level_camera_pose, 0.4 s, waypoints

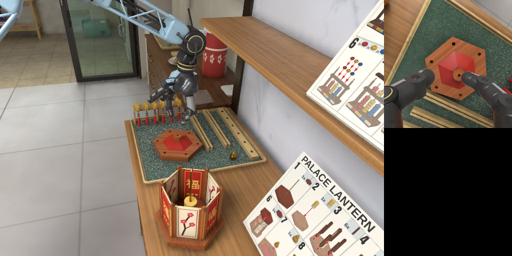R -36 552 882, -15 99 -8, -70 -5 72, 39, tips 0 -32 176, 30 125 157, 0 30 178, -30 123 158. Base. Camera 1533, 2 57 82, 100 -3 0
R491638471485599492430495572039t500500500i500500500m500500500r500500500 B500500500

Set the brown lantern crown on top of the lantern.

R491655485486598489420495559055t500491500m500508500r500502499
